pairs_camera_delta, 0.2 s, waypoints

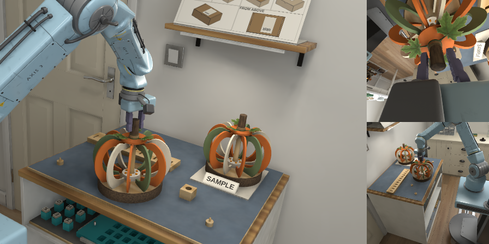R -155 14 1060, -11 93 34, 66 -19 73, 34. Base. Camera 610, 12 -93 -34

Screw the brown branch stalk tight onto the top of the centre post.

position x=+7 y=+1 z=-2 rotation rx=+2.9 ry=-24.1 rz=-8.4 | base forward=+0 left=+0 turn_left=+0.0
